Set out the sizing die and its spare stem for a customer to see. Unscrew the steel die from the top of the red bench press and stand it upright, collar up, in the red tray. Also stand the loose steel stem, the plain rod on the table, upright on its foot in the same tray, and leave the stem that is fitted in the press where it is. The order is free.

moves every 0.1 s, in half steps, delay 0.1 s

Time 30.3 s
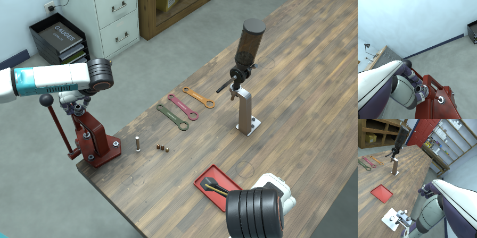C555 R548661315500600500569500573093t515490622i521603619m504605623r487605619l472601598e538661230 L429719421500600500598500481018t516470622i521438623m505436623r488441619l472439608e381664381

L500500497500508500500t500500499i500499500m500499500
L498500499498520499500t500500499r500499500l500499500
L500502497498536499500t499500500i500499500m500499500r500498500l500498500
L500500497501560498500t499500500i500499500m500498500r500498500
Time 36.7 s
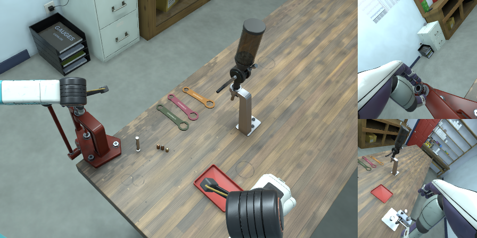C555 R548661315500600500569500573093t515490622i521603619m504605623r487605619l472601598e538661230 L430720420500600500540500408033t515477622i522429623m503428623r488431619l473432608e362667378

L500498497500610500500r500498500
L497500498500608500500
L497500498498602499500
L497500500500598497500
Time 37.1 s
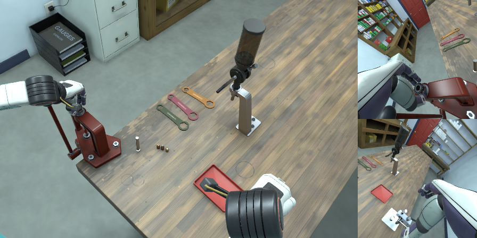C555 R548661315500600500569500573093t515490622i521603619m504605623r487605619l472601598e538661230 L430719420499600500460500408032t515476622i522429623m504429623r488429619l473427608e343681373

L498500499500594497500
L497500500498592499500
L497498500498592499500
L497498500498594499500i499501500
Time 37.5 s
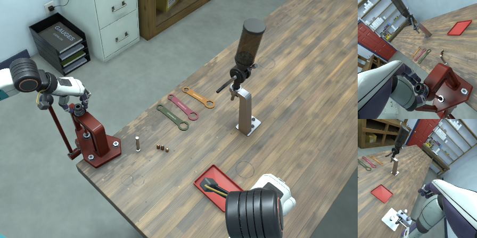C555 R548661315500600500569500573093t515490622i521603619m504605623r487605619l472601598e538661230 L429719420499600501410500457032t515476622i522429623m504429623r488429619l473427608e337687371

L497500500497596500500
L500500500500602500500
L500500500500606500500
L500498500500598500500
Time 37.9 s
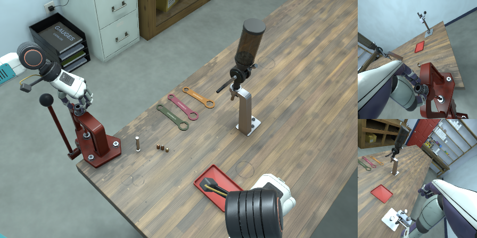C555 R548661315500600500569500573093t515490622i521603619m504605623r487605619l472601598e538661230 L429719420500600500408500539032t515476622i521430623m504429623r488429619l473427608e350682378

L500498500500580500500
L498500499500546500500
hold
hold
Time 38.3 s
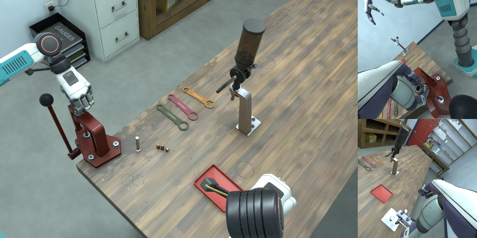C555 R548661315500600500569500573093t515490622i521603619m504605623r487605619l472601598e538661230 L429719420501600500429501570032t515476622i521430623m504429623r488429619l473427608e360681382

hold
L500500500500496500500t500497500i500504500m500502500r500502500
L500498500500488500500t500494500i500507500m500505500r500505500l500503500
L500498500500464500500t500494499i500507499r500505500l500506500
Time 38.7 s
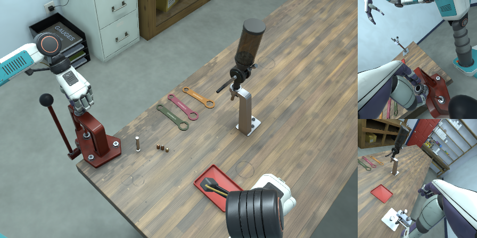C555 R548661315500600500569500573093t515490622i521603619m504605623r487605619l472601598e538661230 L429719420500600500427500569028t515474622i521432623m504430623r488430619l473427608e360681382

L500498500500436500500t500494499m500505500r500505500l500507500
L498498499502412501500t500499500i500501500m500505500r500505500l500502500
L498500499500398500500t501492497i500505499m500501499r500506500l500503500
L500500500501398498500t502478491i500514496m500505497l500504500
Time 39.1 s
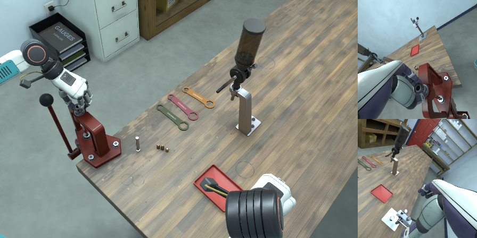C555 R548661315500600500569500573093t515490622i521603619m504605623r487605619l472601598e538661230 L429719420499600500401499513021t515470622i521435623m504434623r488438619l473434608e345685375

L500498500501402498500t504466483i499522493m500510495
L503498500500406500500t504465482i499523493m500511496
L502498501500406500500i498523492e485496486
L502498501500406500500m501512495l500501500
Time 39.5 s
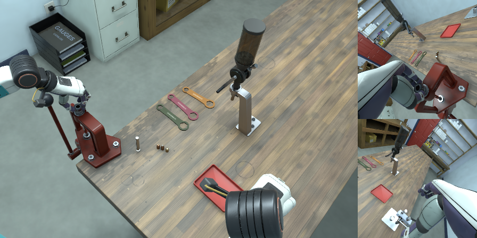C555 R548661315500600500569500573093t515490622i521603619m504605623r487605619l472601598e538661230 L429719420499600500413499452017t515468621i522437623m504434622r488440619l473438608e338688371

L500498503500404500500t505469484i498521493m501511496
L499498504500400500500t503474488i501518495m501509497
L499498504500394500500t502477490i501516496m501508497
L499498504500390500500t500480492i499515497m500507498e570450531
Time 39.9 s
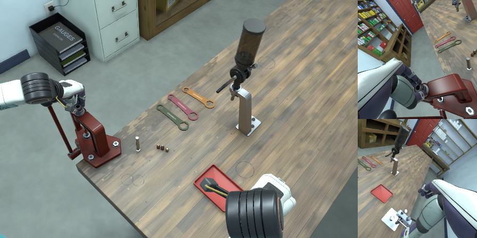C555 R548661315500600500569500573093t515490622i521603619m504605623r487605619l472601598e538661230 L430719420500600499478499403018t516468621i522436623m504434622r488440619l473439608e344683375

L499500504502390501500t500482493m500506498
L499500504500390503500t500483494i499512497
L498500503499388502500t500485495i500509498m500504499e599460526
L497500500499390502500t500486495i500508498m500503499e595456515
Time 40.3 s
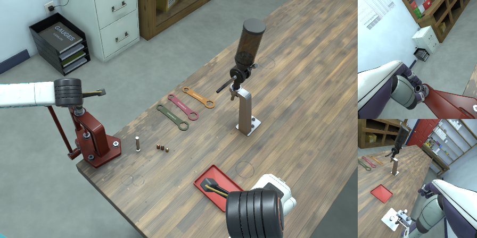C555 R548661315500600500569500573093t515490622i521603619m504605623r487605619l472601598e538661230 L430719421501600500557499418019t515470622i521437623m504435622r488440619l473439608e363673381

L496498499499394502500t501486495i499507498e588458507
L496496499502404501500e577464501
L497494500502432501500t502482494i499509498m501504499e552474497
L498492499500462500500t502480492i499511497m501505498e529480495
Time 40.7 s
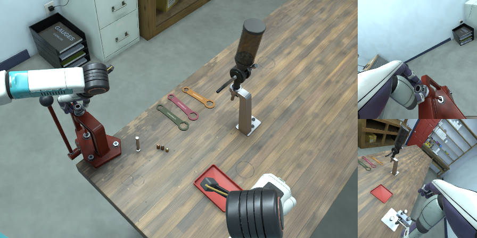C555 R548661315500600500569500573093t515490622i521603619m504605623r487605619l472601598e538661230 L429719421500600500596500473019t515470622i521437623m504435623r488440619l473439608e379665382

L497492498500484500500t502479492e511486496
Lt502477492i499513497m500507498r500502500l500501500
Lt503475490i499515496
Lt503474490m500508498l500501500
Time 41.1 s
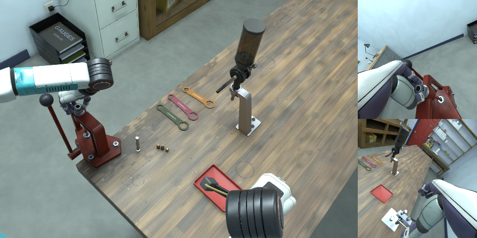C555 R548661315500600500569500573093t515490622i521603619m504605623r487605619l472601598e538660230 L429719421500600500598500480018t515470622i521437623m504435623r488441619l473439608e381664381

Lt501482493i500510497m500505498
L498496499500504500500t500495498i500503499m500501499r500499500
L498500499500508500500t499500500i500499500m500499500l500499500
L500500497501518498500t499500500m500499500r500498500l500498500
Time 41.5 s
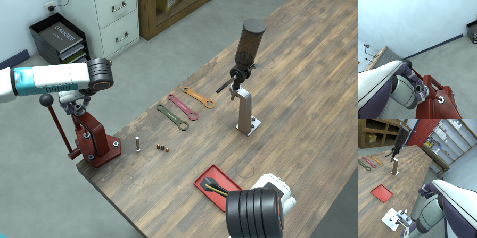C555 R548661315500600500569500573093t515490622i521603619m504605623r487605619l472601598e538660230 L429719421499600500598500479020t516471622i521437623m504435623r488441619l473440608e381664381

L500500497501534498500t499500500i500499500m500498500r500498500l500498500
L498502499500560500500t500500499i500499500r500498500l500498500
L498502499500584500500t500503499i500497500m500496500r500496500l500496500e435504490
L500500497500600500500t499505499i500493500m500494500r500491500l501493500
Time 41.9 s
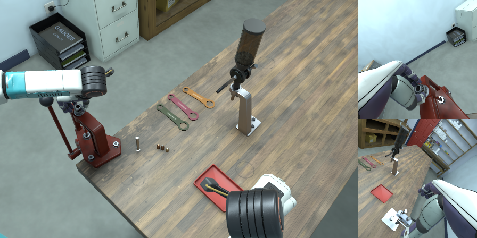C555 R548661315500600500569500573093t515490622i521603619m504605623r487605619l472601598e538660230 L429719421500600500585500447024t516473622i521435623m504433623r488439619l472437608e376664381

L500498497500608500500i500495500m500496500r500491500l500490500
L501498498498610499500t500502500m500499500
L501498498498610499500t500499500r500497500
L500500497501610498500l500499500
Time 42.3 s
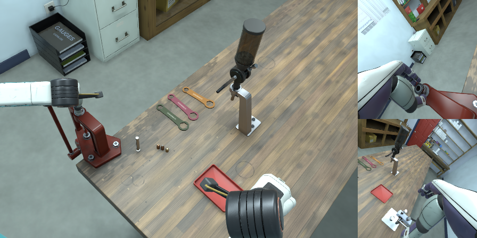C555 R548661315500600500569500573093t515490622i521603619m504605623r487605619l472601598e538661230 L430719420499600499510499400033t515477622i521429623m504429623r488429619l472427608e351674376

L498500496501608498500
L497498498500602497500
L498498499498598499500
L500500500498594499500
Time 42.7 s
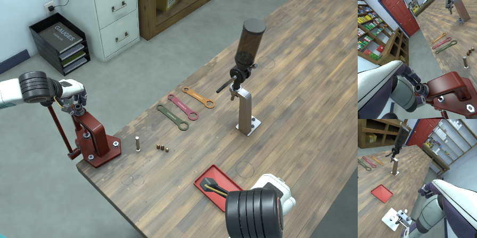C555 R548661315500600500569500573093t515490622i521603619m504605623r487605619l472601598e538661230 L429719420499600500437499423032t515476622i521429623m504429623r487429620l473427608e338685371

L500500500500592497500
L497498500500592497500
L497498500498594499500
L497500500500598500500
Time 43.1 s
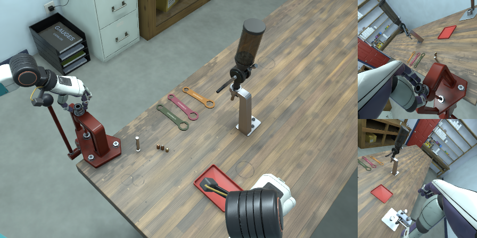C555 R548661315500600500569500573093t515490622i521603619m504605623r487605619l472601598e538661230 L429719420500600500404500473032t515476622i521429623m504429623r487429620l473427608e338687371

L499500502500602500500
L499498502500604500500
L500498500500598500500
L500500500500582500500
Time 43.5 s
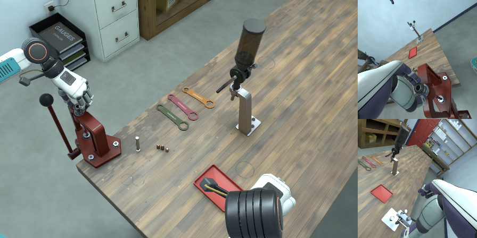C555 R548661315500600500569500573093t515490622i521603619m504605623r487605619l472601598e538661230 L429719420500600500412500547032t515476622i521429623m504429623r487429620l473427608e350682378

L498500499500546500500
hold
hold
hold
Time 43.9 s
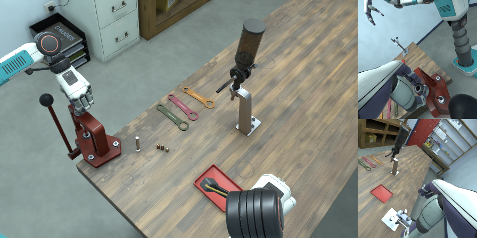C555 R548661315500600500569500573093t515490622i521603619m504605623r487605619l472601598e538661230 L429719420501600500429500570032t515476622i521429623m504429623r487429620l473427608e360681382

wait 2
L500500500
hold
L501500498
hold
